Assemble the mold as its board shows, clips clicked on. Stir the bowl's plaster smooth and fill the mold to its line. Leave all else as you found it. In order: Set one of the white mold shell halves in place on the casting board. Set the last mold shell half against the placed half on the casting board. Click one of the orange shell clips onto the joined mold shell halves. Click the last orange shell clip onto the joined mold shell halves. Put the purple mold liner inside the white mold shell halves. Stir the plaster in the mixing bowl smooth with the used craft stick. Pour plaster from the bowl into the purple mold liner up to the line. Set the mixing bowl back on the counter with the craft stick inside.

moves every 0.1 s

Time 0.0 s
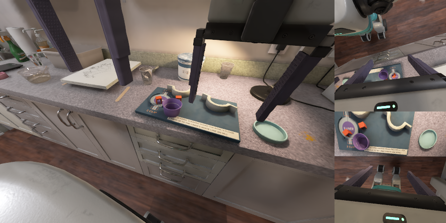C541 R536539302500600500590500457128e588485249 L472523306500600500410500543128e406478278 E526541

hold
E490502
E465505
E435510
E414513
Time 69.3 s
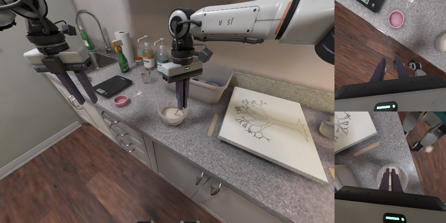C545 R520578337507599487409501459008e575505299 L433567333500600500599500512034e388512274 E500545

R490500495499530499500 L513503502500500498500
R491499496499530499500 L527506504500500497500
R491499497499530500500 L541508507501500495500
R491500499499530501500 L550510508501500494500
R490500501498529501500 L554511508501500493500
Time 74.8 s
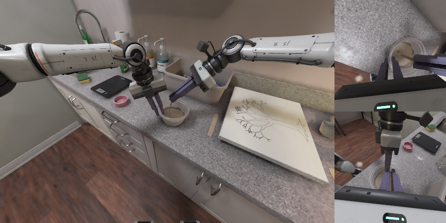C545 R509575345429571497496500600008e604514292 L498593343526597503596474512014e418522299 E500545

R514499465
R531500476
R537500498
R534500518
R517500533
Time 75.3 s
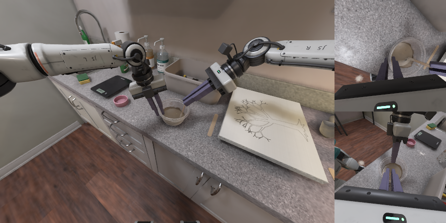C545 R524575343429570497496500600008e616515283 L498593343526597503596474512014e418522300 E500545

R496501538
R475501529
R463501513
R463499490e487491505
R474499471e503486493
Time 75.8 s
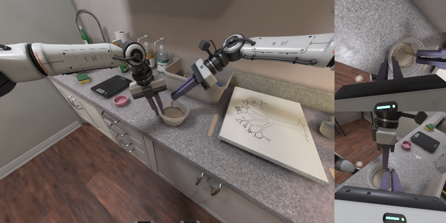C545 R510575348429571497496500600008e603515292 L498593343526597503596474512014e418522299 E500545

R496499462e519487483
R517500464
R533500481
R539500501
R530500523
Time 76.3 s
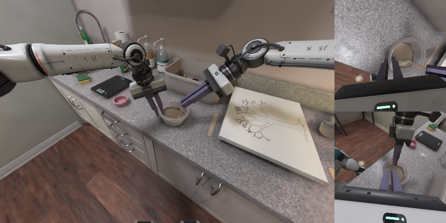C545 R522575339429570498496500600008e615513283 L498593343526597503596474512014e418522300 E500545

R514501536
R491501536
R472500527
R462499507
R464500486
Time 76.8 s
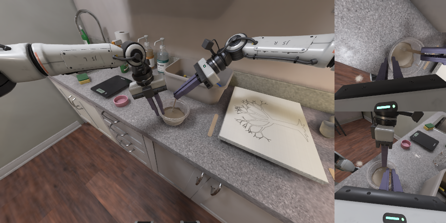C545 R512575351429571497496500600008e604516292 L498593343526597503596474512014e418522299 E500545

R480500469
R499499461
R521499468
R536500483
R538501507
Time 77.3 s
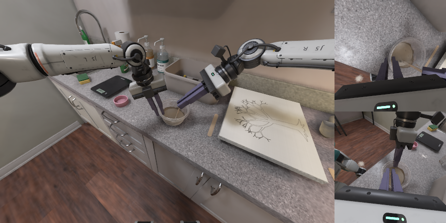C545 R519575337429570498496499600008e614513284 L498593343526597503596474512014e418522300 E500545

R529501526
R508500536e482504517
R487500536
R469500523
R461500504
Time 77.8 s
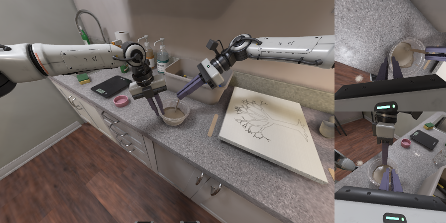C545 R515575352429570496495500600008e605516291 L498593343526597503596474512014e418522299 E500545

R467500482
R482500466
R506499463
R525499469
R536500489
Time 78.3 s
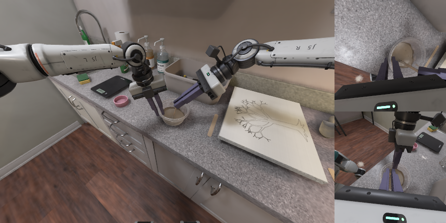C545 R516575337429570498497499600008e612512285 L498593343526597503596474512014e418522300 E500545

R537500510
R524500528
R505501538
R483501534
R467500521
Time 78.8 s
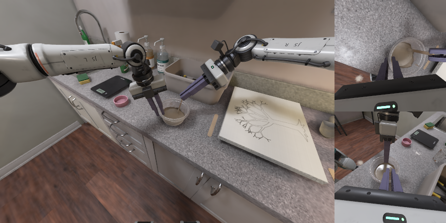C545 R519575352429570496495501600008e608516290 L498593343526597503596474512014e418522299 E500545

R462499498501501500500e481492509
R468500477
R487500464
R509499462
R528499475
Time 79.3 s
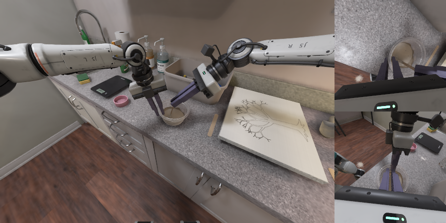C545 R512575338429570498497499600008e609511287 L498593343526597503596474512014e418522300 E500545

R538500492
R535501514
R522501532
R499500538
R479500533
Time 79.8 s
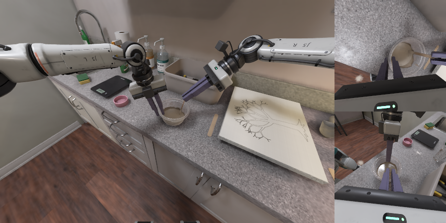C545 R522575350429570497496501600008e611515287 L498593343526597503596474512014e418522299 E500545

R465500515
R461500494
R473500474
R488499464e512486487
R497499474
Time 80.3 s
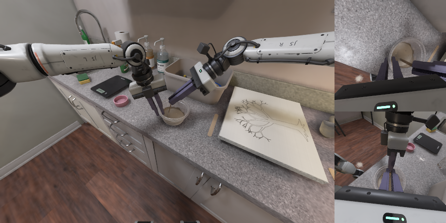C545 R509575341429570498497499600008e606511290 L498593343526597503596474512014e418522300 E500545

hold
hold
hold
hold
hold
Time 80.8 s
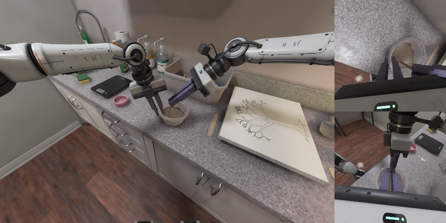C545 R509575341429570497496500600008e607511289 L498593343526597503596474512014e418522300 E500545

R500500500
hold
hold
R516500490
R533500484
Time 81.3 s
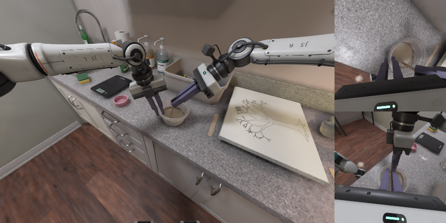C545 R513575338429570498496500600008e609511287 L498593343526596503596474512014e418522299 E500545

R539499498
R534500518
R516501534
R495500538
R475500528
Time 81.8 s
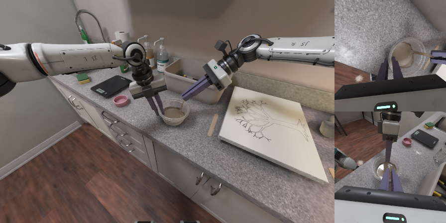C545 R522575350429570497496500600008e610515288 L498593343526597503596474512014e418522299 E500545

R462500512
R463500490
R474499471
R496499463
R517500465
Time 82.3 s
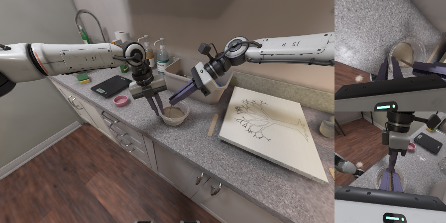C545 R511575340429570498497499600008e607511289 L498593343526597503596474512014e418522300 E500545

R533500481e528498478
R539500501
R530500522
R514501536
R491500536
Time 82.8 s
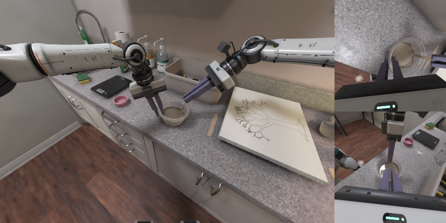C545 R524575348429570497496500600008e612514286 L498593343526597503596474512014e418522299 E500545

R472500527
R462500506
R464500486
R480499469
R500500461
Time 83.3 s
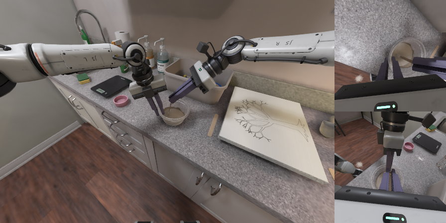C545 R509575343429571498496500600008e604512291 L498593343526597503596474512014e418522299 E500545

R521499468
R535499483
R537500506
R529501526
R508501537e481505518
